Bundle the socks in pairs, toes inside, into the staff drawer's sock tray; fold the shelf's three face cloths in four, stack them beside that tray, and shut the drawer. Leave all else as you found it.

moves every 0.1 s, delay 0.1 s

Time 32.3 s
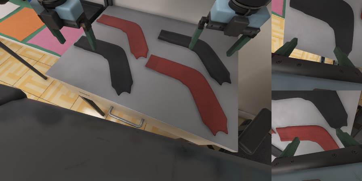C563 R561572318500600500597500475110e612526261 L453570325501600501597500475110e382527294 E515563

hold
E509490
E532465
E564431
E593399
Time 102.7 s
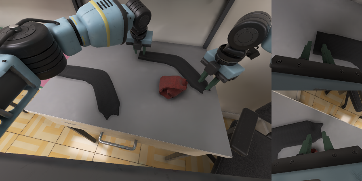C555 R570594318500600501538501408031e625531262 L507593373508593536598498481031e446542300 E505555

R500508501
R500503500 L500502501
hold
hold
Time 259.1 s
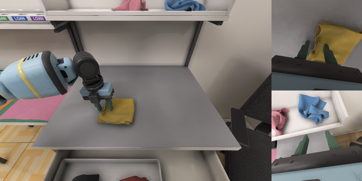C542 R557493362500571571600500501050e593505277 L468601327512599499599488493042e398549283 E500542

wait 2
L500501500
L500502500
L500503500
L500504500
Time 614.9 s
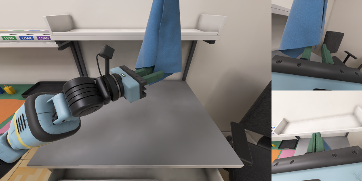C536 R519479334483538591598499518002e589505276 L519541327584497553553500415027e408582279 E500536

hold
hold
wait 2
L500500500500500500473
hold
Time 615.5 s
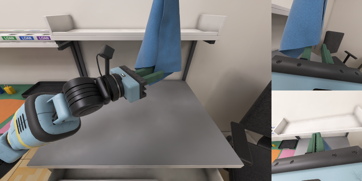C536 R519479334483538591598499518002e589505276 L519541327584497553553500415027e408582279 E500536

hold
hold
hold
hold
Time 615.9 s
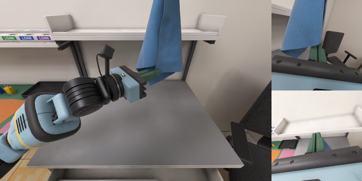C536 R519479334483538591598499518002e589505276 L519541327584497553553500415002e408582279 E500536

hold
hold
hold
hold
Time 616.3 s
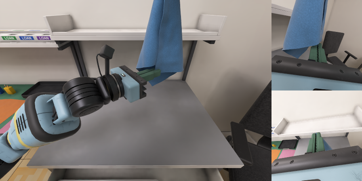C536 R519479334483538591598499518002e589505276 L519541327584497553553500415002e408582279 E500536

hold
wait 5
R502501499499502502500 L497499499500500502500
R504501499497503503500e496504504 L493499499500500505500
R506502498495504504500e493507507 L490499499499501507500
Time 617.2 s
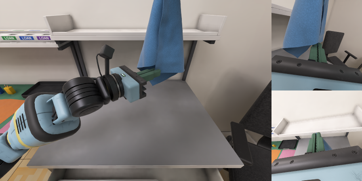C536 R519479334484538591599501517002e589505276 L518541327584497553554500416002e407581279 E500536

R506504497494506506500 L488500499499502508500
R508506497494508507500 L486500498499502510500
R509506496493508507500 L485499497499502511500
R509506496492507507500e501496497 L485498497499502511500
